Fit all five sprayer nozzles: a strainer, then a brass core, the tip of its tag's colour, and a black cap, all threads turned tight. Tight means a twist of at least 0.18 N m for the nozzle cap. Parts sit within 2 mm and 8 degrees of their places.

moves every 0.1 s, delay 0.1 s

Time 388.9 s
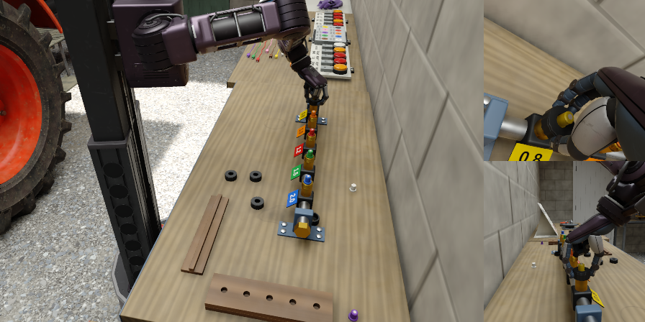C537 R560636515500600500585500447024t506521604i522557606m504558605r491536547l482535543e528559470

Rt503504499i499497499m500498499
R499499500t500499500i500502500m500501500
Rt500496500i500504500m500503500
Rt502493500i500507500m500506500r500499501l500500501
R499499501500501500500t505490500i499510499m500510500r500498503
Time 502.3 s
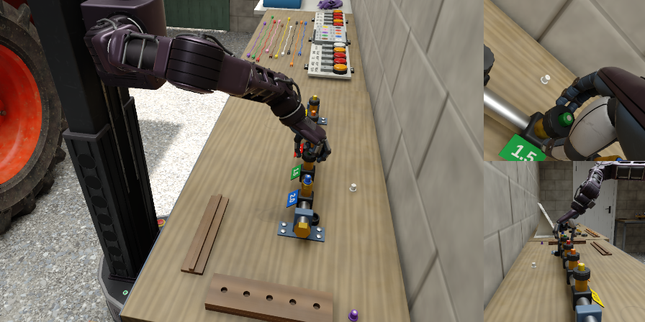C537 R544636438499600500599501484039t512514605i520565605m505565605r492533552l482532547e480560401

R500499501501455500500m501500500r500500502l500500501
R500499501501461500500r500500502l500500501e496494498
R501498500501466499500e496506496
R500499500500468499500e494523492
R500499500500469499500t500504500i500496500m500497500r500500501e496533493
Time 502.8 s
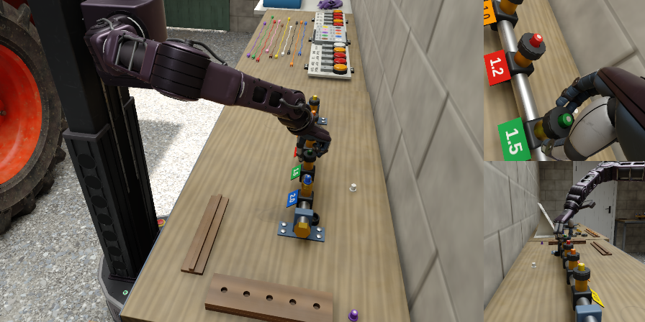C537 R545635438500600500585500552039t512514605i520565605m506565605r492533554l482533549e475561395

R499500501500477500500t500505500i500495500m500495500
R499500502500488500500t500505500i500495500
R499499502500495500500t500505500i500494500m500495500
Rt500501500i500494500m500495500
R499500501500509500500t500499500i500499500m500495500
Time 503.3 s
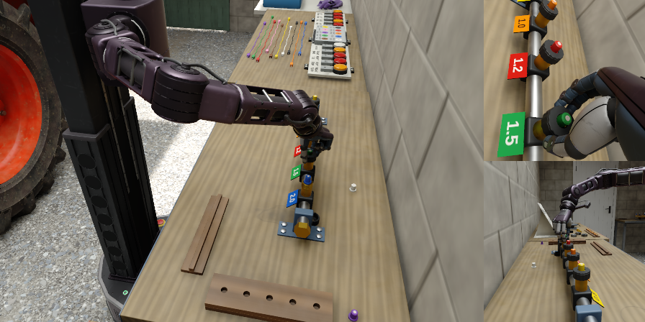C537 R545635438500600500568500573030t512518605i520560606m506560605r492533555l482533549e474570394

R498500501499523500500t501504499i499497499m500499499
R497500501499531500500t501510498i499496499m499498499r500501499l501501499
R498500501500534500500t502515497i499493498m499496498r500500497l501500498e500488501
R498500501500537500500t502513497m499494498
R499499501500540500500i499492498m500493498r500500498l500500498
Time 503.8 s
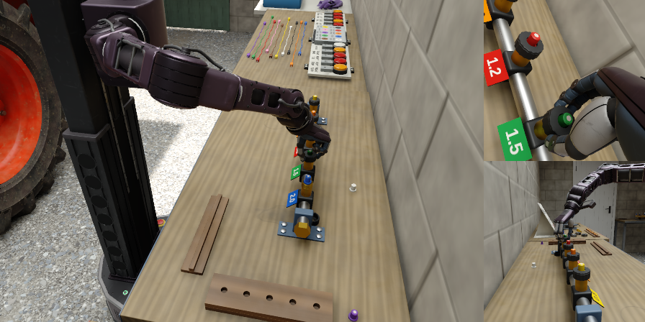C537 R544636438499600500592501538028t511519604i520559606m505560605r492534554l482533548e473564394

R500499501500544499500t503511498r500500498l500500498
R500499501500551499500r500500498e517508514
R500499501499557499500r500500498l501501498
R499500502500560500500e535490537
R499500502500561500500t501512497m500495498r500500498l500501498e538475548
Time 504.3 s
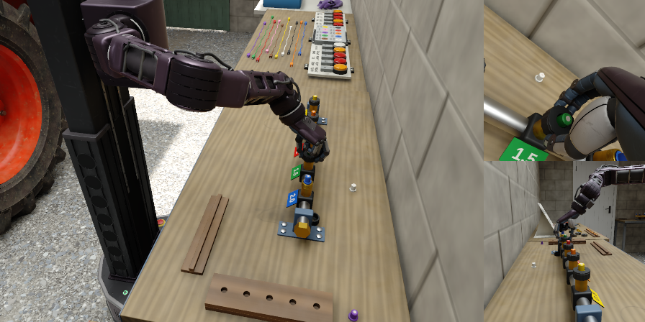C537 R544636438500600500590500456028t513519605i520559605m505559605r492533551l483533545e479568399

R499499501499561500500e537469556
R499499501499561501500e532473560
R499500501499561501500r500501498l500501499e526477562
R499499501499552500500t501508499i499496499m500497499r500501499l500500499e519484555
Rt500502500i500499500m500499500r500500501l500500501
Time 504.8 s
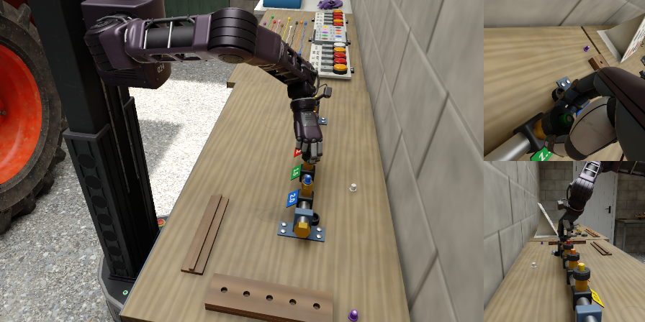C537 R544636438500600500508500400028t512519604i520559605m506559605r492534548l482534544e496556425

R499499501500499500500t500498500i500502500m500502500r500499501l500499501
R499499500500470500500t501496500i500504500m500504500e493487489
R499499500500451500500t501495500i500505500m500505500
R498499501501442500500t500497500e481493459
R499500502501441500500r500500501l500500501e475511443
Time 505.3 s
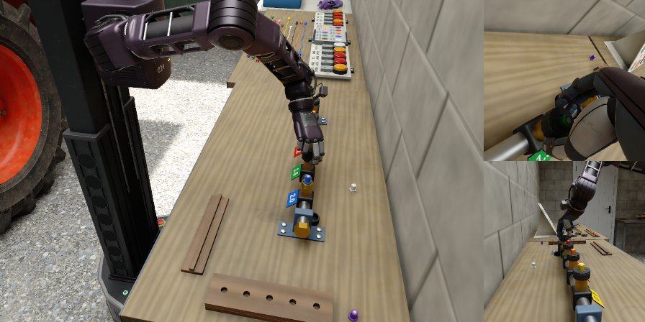C537 R544636438500600500538500408037t512514604i520563605m506564605r492533549l482534544e496550428

R500500502501441500500r500500503l500500502e469527436
R500500501501441500500l500500503e463535437
R499498500500442499500e462532447
R499498500500444499500r500500502l500500502
R499499501500449499500e477507478
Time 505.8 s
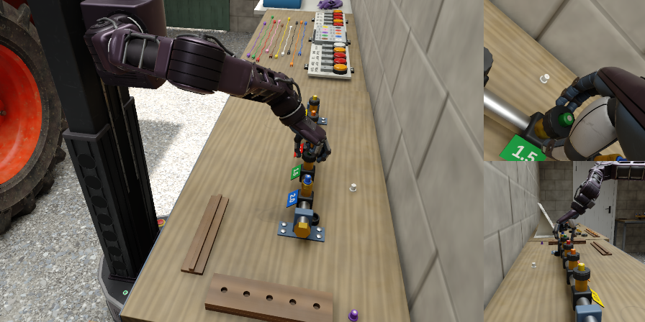C537 R544636438499600500598501483039t512513604i521565605m506565605r492533552l482534547e481560401

R500500501501455500500t501500500r499501503l501499503
R500500500501461500500
R502498499501466499500r500500502l500500501e498500498
R501499500500469499500i499500500r500500501e495518493
R500499501500470499500t500501500i499498500m500499500e494534491
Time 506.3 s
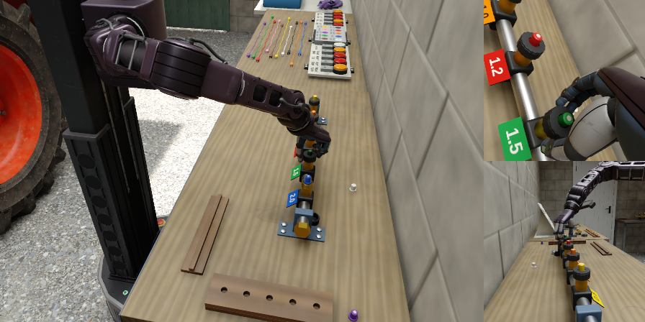C537 R545636438499600500586501551039t513513604i521565605m506565605r492534555l482533550e475560396

R499500501500475500500t500505500i500495500m500495500
R499500501500486500500i500495500l501500501
R499499502500494500500t500505500i500495500m500495500
R498499502500497500500t500504500i500499500m500495500
Rt500501500i500499500m499500500
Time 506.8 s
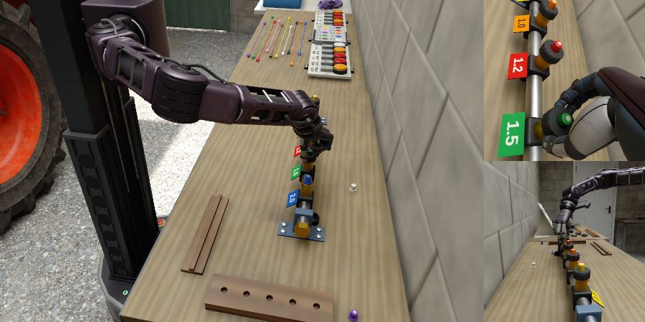C537 R545635438500600500568500573030t513517605i520560606m506560605r492534556l482533550e474570394

Rt500505499i500497499m500498499r500500499l500500499
Rt501510498i499494499m500496498r500500497l500500498
Rt501511497i499493498m500494498
Rt501510498l501500498
Rt501511498i499493499m500493499r500500498l501500498
Rm500493498r500500498
Rr500500498l500500498
R499499501
Rr500500498l500500498
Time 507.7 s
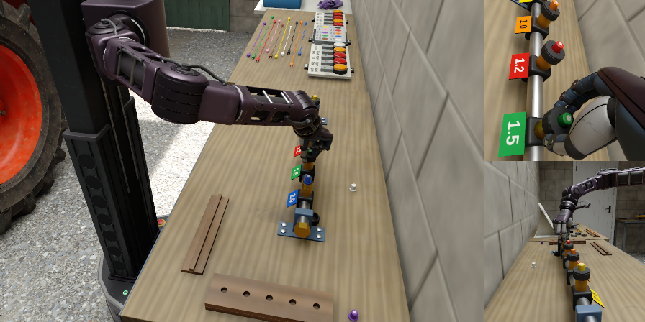C537 R544636438500600500568500574028t513519604i520559606m505560605r492534551l482533546e473571394

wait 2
R499499501499513500500r500501498l500501498e499486500
R499499501499526500500
R498499501500533500500e498480500
R498499501500535500500
R498499501500538500500r500501499l500501499
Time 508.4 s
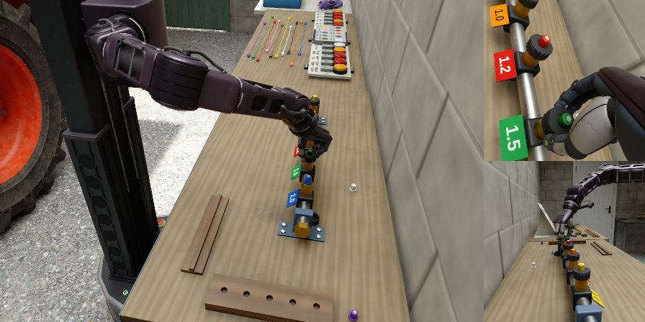C537 R544636438499600499585501552028t512519604i520559606m505560605r492534548l482534543e474564394

R499499501500540499500
R499499501500545499500
R499499501500553500500
R499499501500559500500e527503525
R499500502500561500500e535486538
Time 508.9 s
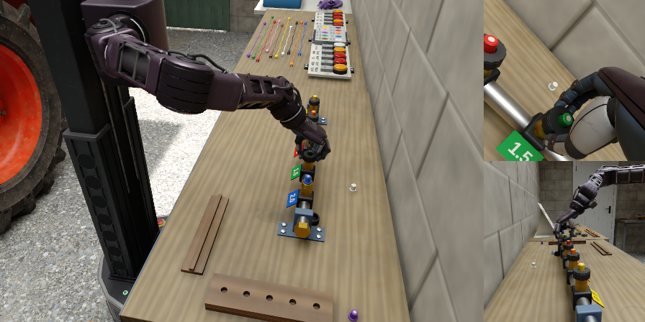C537 R544636438499600500598501482028t512520604i520559606m505560605r492535547l482535542e477568397

R499500502499562500500e539472551
R499499501499561501500e536470557
R499499501499561501500e531474561
R498499500499561501500e526479563
R499499501499547500500t501506499i499496499m500497499e516486549
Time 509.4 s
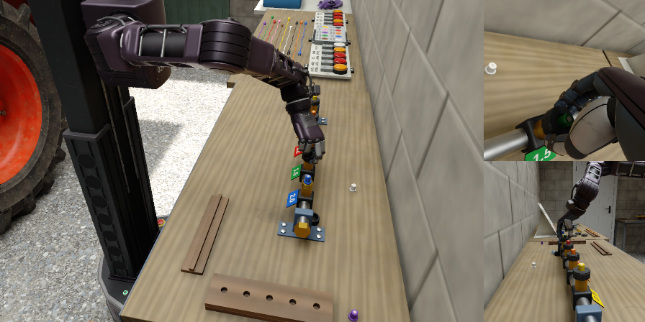C537 R544636438500600501534501406028t513519605i520559606m505559605r492535547l482535542e494557420

Rt499500500i500501500m500501500
R499499501500492500500t500498500i500503500m500503500
R499499500500465500500t500496500i500504500m500504500e491484487
R498499501500448500500t500495500i500506500m500505500r500500501l500499501
R497500502500442500500m500503500l500498504e480496456
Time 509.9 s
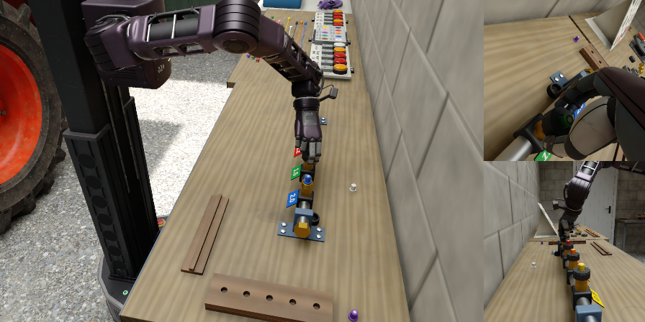C537 R545636438500600500513500401033t513516605i520561606m505562605r492535547l482535542e497551430

R498500502501441500500i500502500r500499505l500499503e473515438
R500500501501441500500r500499504l501498503e467531432
R500499501501441500500t500501500l501499504e461536436
R500499500500441499500t500501500r500500502e463530450
R500499500500444499500e468516465
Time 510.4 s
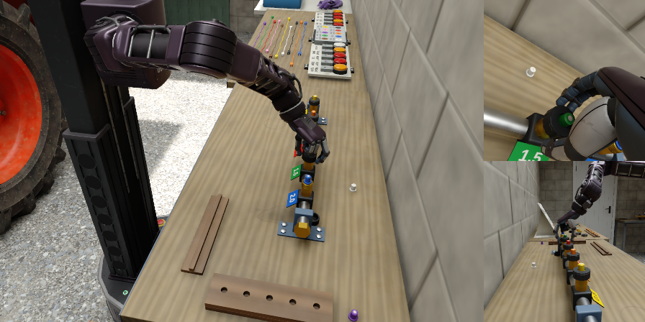C537 R544636439499600500591501458040t512513605i520565606m505565605r492534552l482533547e484558405

R499499500500451499500r500500502
R499499501501455500500l500500501e489497491
R500499500501461500500r500500502
R502499500501466499500e497503497
R501499500500470499500e496520494
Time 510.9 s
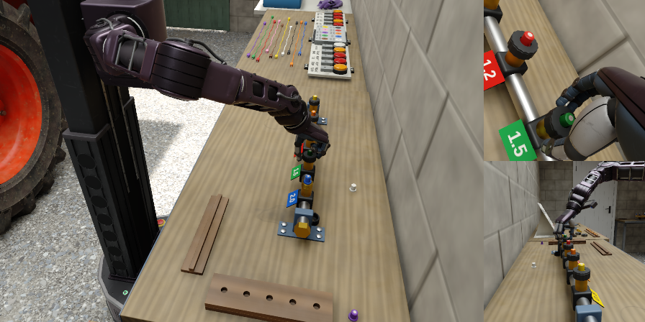C537 R544636439499600500592501539039t512514605i520565606m505565605r492534554l482532550e475560396

R500499501500471499500t500504500i500495500m500497501e495535492
R498499501500478500500t500505500i500494500m500495501
R498500501500488500500t500505500i500494500m500495500
R499499502500495500500t500505500i500493500m500494500
R499500502500498500500t500505500i500499500m500494500
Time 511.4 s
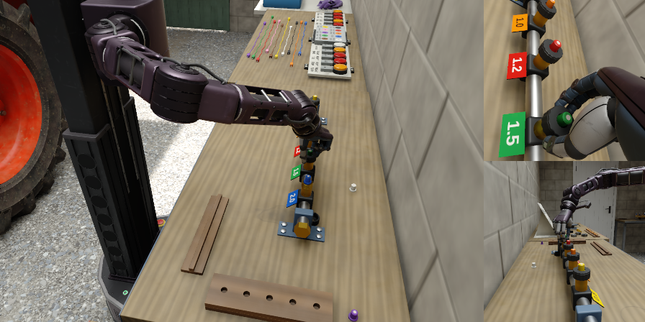C537 R544635438500600500569500572031t512518605i520561606m505561606r492534555l482532550e473570393

R499500501500508500500t500503499i500497499m500499499e499490500
R499500501499522500500t501508498i499496498m500498498r500500499
R498500501499531500500t501511497i499493498m500496497r499500497l500500498e498480500
R498499501500534500500t502509499i499494499m500495499l501500498
R499499501501536500500t503508498m500495499
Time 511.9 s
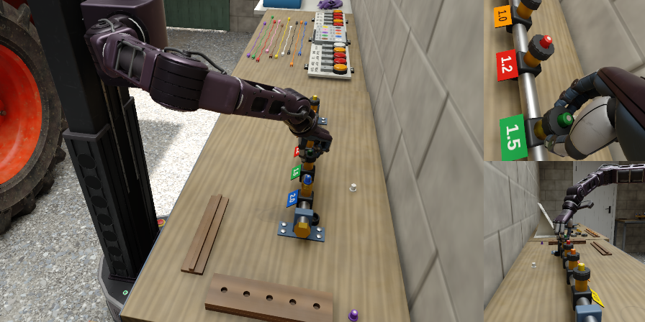C537 R544636438499600499584501555028t511519604i520560605m505560605r492534554l482532549e474564394

R499499501500539500500t503509499i499493499m500494499r500500498l501501498
R499499502500543500500t503510498r500500498
R499499502500550499500t503511498i499492498m500493498r500500498l500500498
R499499502500557499500r500500498l500500498e524506521
R499500502499561500500r500500498e534491535
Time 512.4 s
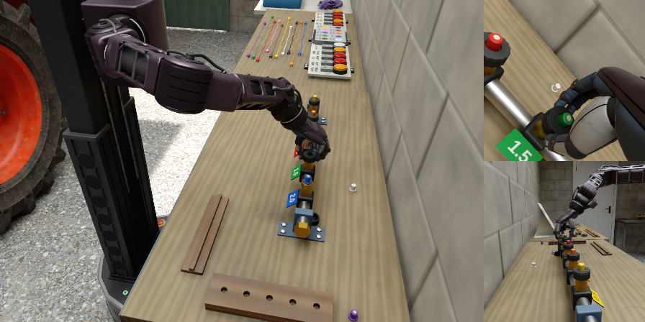C537 R544636438499600500599501488028t512520604i520560606m505560605r491534551l483533546e476567396

R499500502499562501500r500501498l500500498e539476548
R499500502499562501500e537472555
R499499501499561501500e532473559
R499499501499561501500e527476563
R499499501499554500500t502508498i499495499m500496499r500501499l500501500e520482557
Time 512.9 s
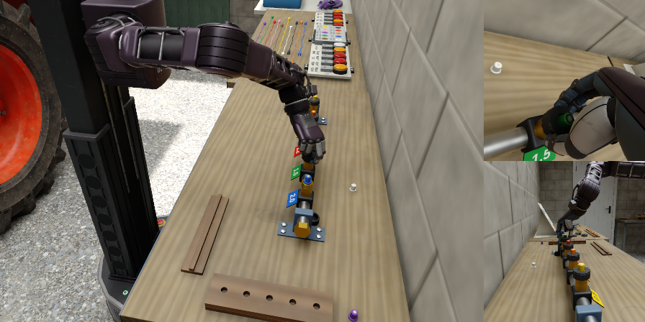C537 R544636438500600501541501409027t512519605i521559605m506559605r492535548l482533544e493558418

R499499502499531500500t500502500i500499500m500499500r500500499l500501500
R499499501500503500500t500499500i500502500m500502500r500499500l500500501
R499499501500473501500t500497500i500504500m500504500r500499501l500499500e494487492
R499499501500453500500t500495500i500506500m500506500l500499501
R498500502500443500500t500495500i500504500r500500502l501499502e482491462
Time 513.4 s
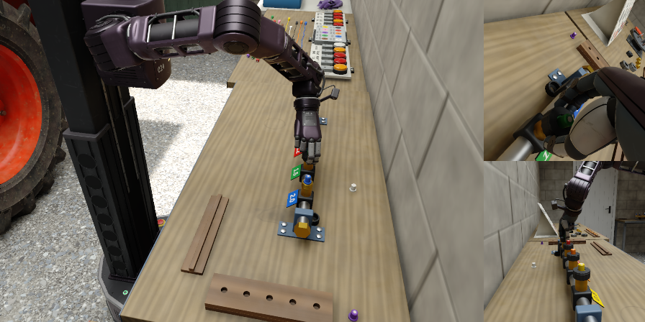C537 R545636438500600500508500400032t512517605i521561605m506561605r492534548l482533544e498552431

R498500502501441500500t500497500r500501504l501500504e475510443
R499500501501440500500t501499500i499500500r500500504e469525435
R499499500501441500500i499500500r500500503e463534436
R499498500500441499500m500499500l500500502e462532446
R500499500500444499500r500500502e467522461
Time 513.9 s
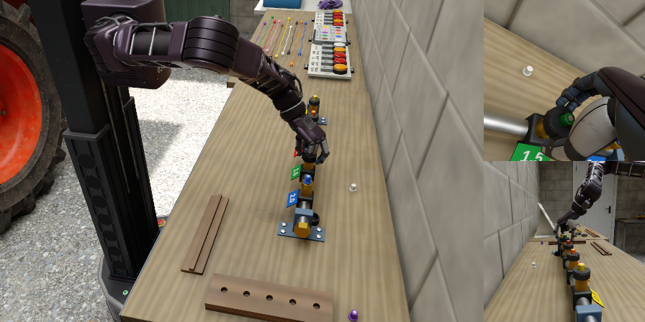C537 R544636439499600501588501453040t512513605i520565605m506566606r492534553l482533548e485557406

R500500501500449499500
R500500501501455500500l500500501e487498489
R500499500501459500500
R501499499500465499500r500499501e498501498
R501498500500469499500e496517494
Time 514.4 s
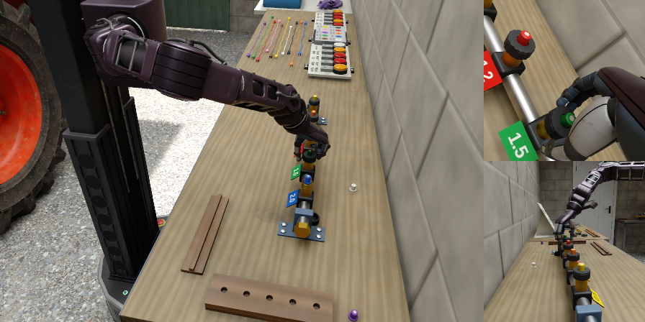C537 R544636439499600500593501535040t513513605i520565605m506565606r492534555l482533550e475560396

R500500501500470500500e495532492
R499499501501475500500t500505500i500495500m500494500
R499499501500485499500
R499499501500493499500t500505500i500495500m500494500
R498500502500497500500t500505500i500495500m500499500
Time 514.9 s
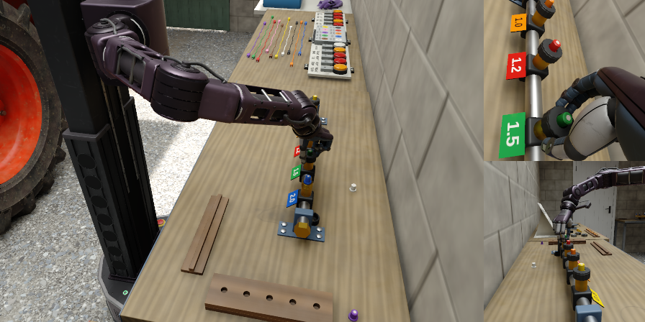C537 R545636438500600500570500572033t513516605i520561605m506561606r492534555l482533550e473570394

R498500501500505500500t500500499i500495500
R499500501499518500500t500502500i500499500m500498499
R499500501499529500500t501506499i500497499m499494498r500500499
R498500501500533500500t501511498i499495498m499493498r500500498l501500498e501484502
R498500501500535500500t501513497i499494498m499492498r500500497
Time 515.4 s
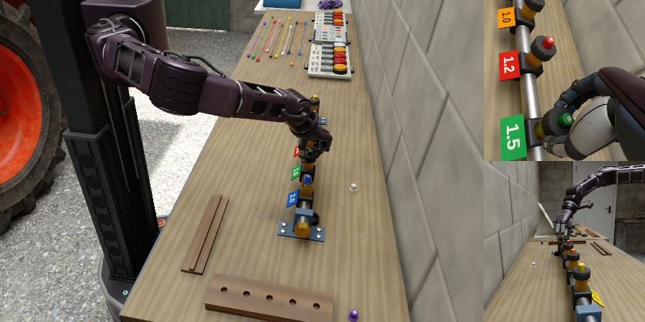C537 R544636438500600499582501558029t512518605i520559606m506560606r492534555l482533550e474565394

R499500501500538500500
R499499501500542500500t502510498i499494499r500500498l501500498
R499499501500549500500r500500498
R500499501500556500500r500500498l500500498e522509519
R499499501500560500500e531495531
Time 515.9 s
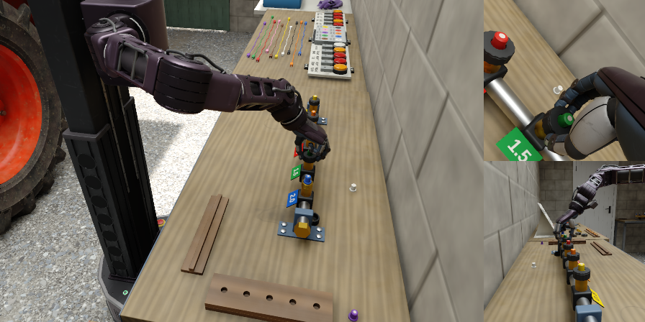C537 R544636438499600500600501494028t513520604i520559605m505560606r492533552l483533547e476567396

R499500502500561500500t500511498r500500498l500500498e536480542
R499500501499561500500e538470554
R498499501499561500500e533471557
R498499500499562501500r500501498l500501499e529475562
R498500500499558501500t500507498i499496499m501495498e522483559
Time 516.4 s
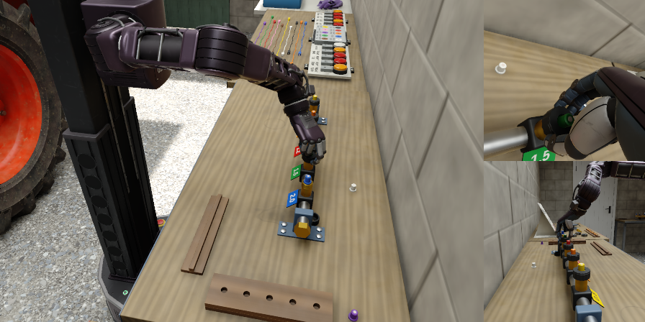C537 R545636438500600501546500411027t512519604i520559605m505559606r492533550l482533545e493559416

R499499501499538500500t500503500i500499500m500498500r499500500e513490541
R499499502500514500500t500499500i500501500m500501500r500499501l500499501
R498499501t500497500i500503500m499503500
Rt500495500i500505500m500505500
Rt500495500i500506500m500505500r500500502l500500501
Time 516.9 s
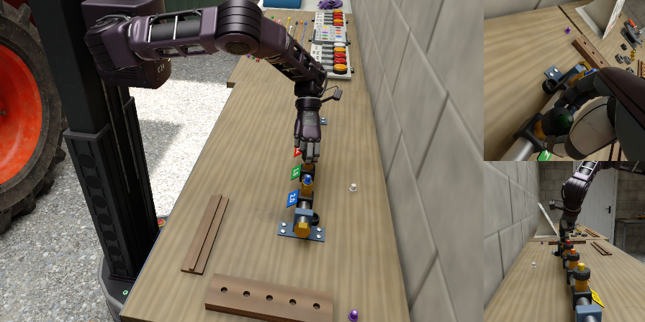C537 R544636438500600500494500400031t512517605i520560605m505560606r492533549l482533545e499554432

Rt500497500i500504500r500501504l500500502
Rt500499500l501500503
Rl500500502
R499499501500497500500r500500502
R499499501500479499500l500500501
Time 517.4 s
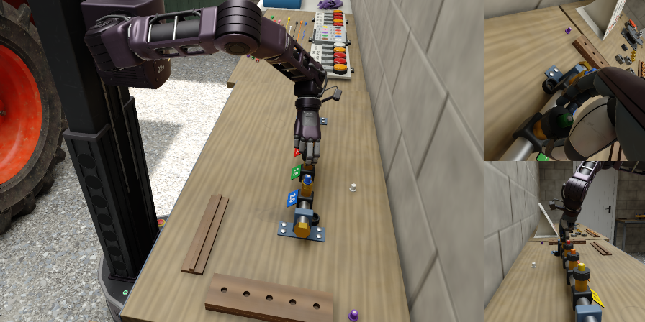C537 R544636438500600500494500400040t512513605i520565605m505565606r492534553l482532548e499554432

R500499501500459499500r500500502e489482483
R499499501500445500500l501500501e484487468
R498500502500442501500l500500501e478504450
R498500502501442500500l500500501e471521437
R499500501501442499500e464531435
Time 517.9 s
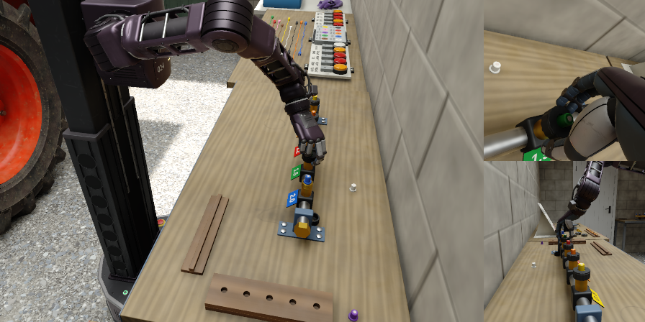C537 R544636439499600500558501419040t512513605i520565605m505565606r492534555l482532549e493550420

R500499500501441499500e461534442
R500499500500442499500
R500499500500448499500e473513472
R499499501500453500500
R499500501501458500500
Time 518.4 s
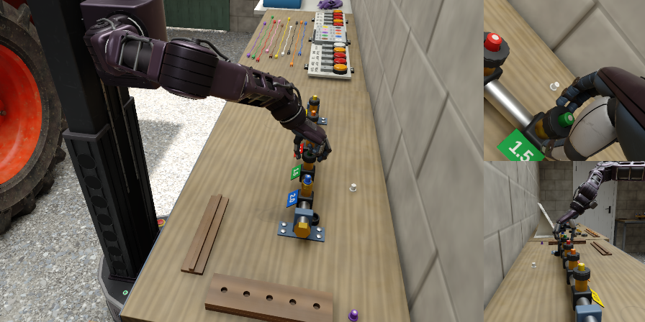C537 R544636439499600499600501503040t512513605i520565605m505565606r492534555l482532549e477562397

R501499500501463499500e498495499
R502499500500468499500e496511495
R501499500500470499500e495529492
R499500500500472500500t500505500i500495500m501494500
R498499501500481500500
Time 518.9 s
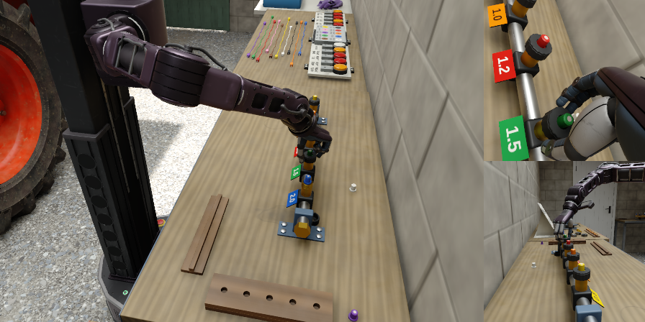C537 R545636438500600500580500560040t512513605i520565605m505565606r492534555l482532549e474565394

R498499502500491500500t500505500i500495500m500494500
R499499502500496500500t500505500i500495500m500494499
R499500501500502500500t500505500i500495500m500499499
R499500501499514500500t500501500i499499500m500498499
R498500501499526500500t501506499i499498500m500496499r500500499
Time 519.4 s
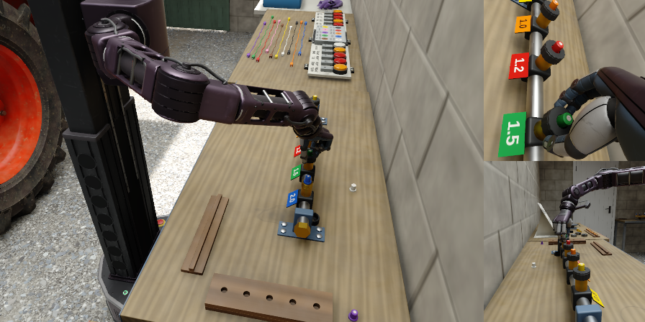C537 R545636438500600500569500573029t512518605i521560606m505559606r492534555l482532549e474570394

R498500501500532500500t502510498i499496499m500493498r500500497l500501498e498482500
R498500501500535500500t502512497i499494498m500492498l501500498
R499500501500538500500
R499499502500540500500t502512497i499492498m499490497r500500498l501501498
R499499501500546499500r499500498l500500498
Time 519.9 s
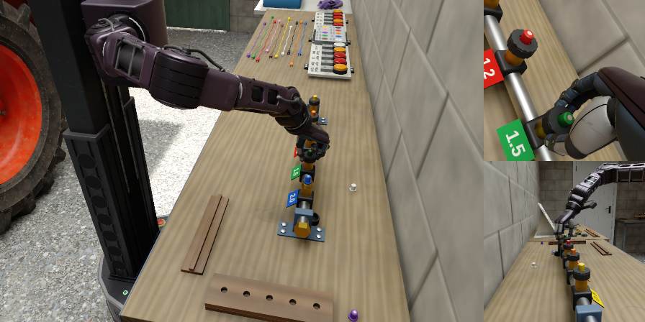C537 R544636438499600500596501528028t512520604i520560605m506560606r492534553l483533548e474564394

R500499501500553499500r499500498e519509516
R499499502500559500500r500500498l500500498e529500528
R499499502500561500500e536485540
R499500502499561501500i499493499m500492498r500501498l500501498e538476550
R499499501499561501500e535472556
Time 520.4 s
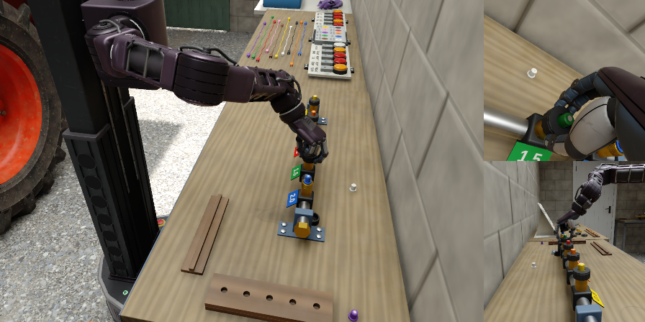C537 R544636438500600501582501443027t512519604i520559605m505559605r492534550l482533545e484565404

R498499501499562500500e530473561
R498499500499561500500t505512498i499494499r500500499e525479563
R498499501499545500500t503506500i499498500m500496499e516487548
Rt502500500i499500500m500501500r500500501
R499499501500492500500t502497500i500502500m500503500r500500501
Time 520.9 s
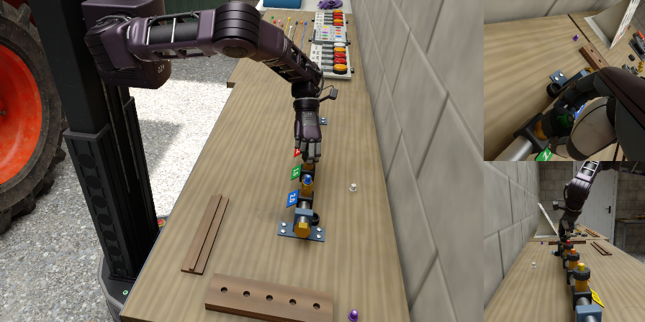C537 R544636438500600500498500400027t508519604i521559605m505558606r492534548l482534544e498554431

R500499501500469500500t502495500i500504500m500505500
R499499501500455500500t503495500i500506500m500507500r500500502l500500501e488483480
R498500502500450501500t503496500m500505499r500499502l500499503e484491468
R498500502501450501500t502499500m500502499r500498503l500499502e480506454
R499499501501450500500r500499503l500499504e475518445
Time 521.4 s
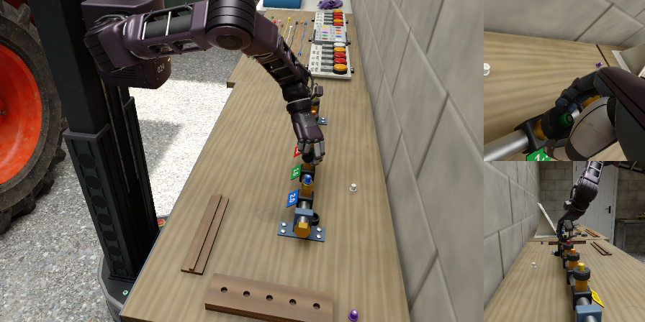C537 R544636438500600499545500411039t511513604i520565606m505565606r492534550l482534545e494549425

R500499501501450499500t501500500r500500502e471526445
R500499501501450499500t501500500i500499500r500500502e467530448
R499499501500451499500e468528457
R499499500500451499500t500501500i500498500m500499500r500501502l501500502e472520468
R500499500500461499500t500505500i500494500m500495500
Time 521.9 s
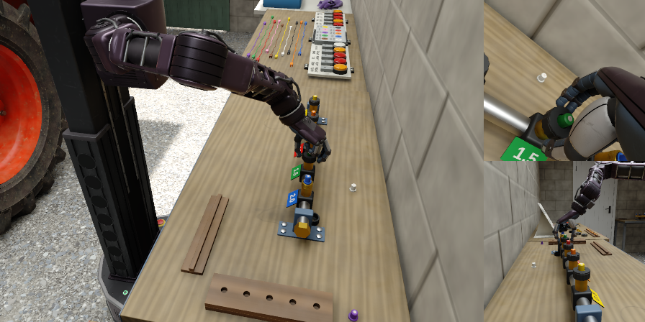C537 R544636439499600500597501476040t512513604i520565606m505566605r492533554l482533549e480560400

R500500500501478500500
R500500502501492500500i500494500m500495500
Rt500504500i499499499m500495500
R499500501500512500500t500501500m500498500
R499500501500534501500t501504499i499497499l500500499
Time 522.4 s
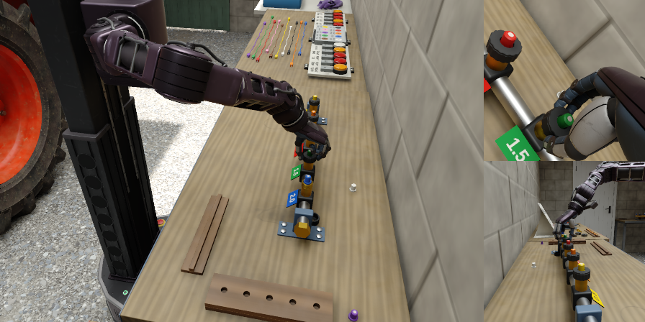C537 R545636439500600500599500513030t512517604i520560606m505560605r492534555l483533550e475562396

R499500501500551500500t501508498i499493499m500497498r500500498l500500498
R499499501499557500500t502511498i499491499m500494498e525506524
R499499501499544500500t502508498i499494499m499495498r500500497l501500498e524499526
R499499500499522500500t503506499i499495499l501500498
R498499499t506508499m499494498r500500498
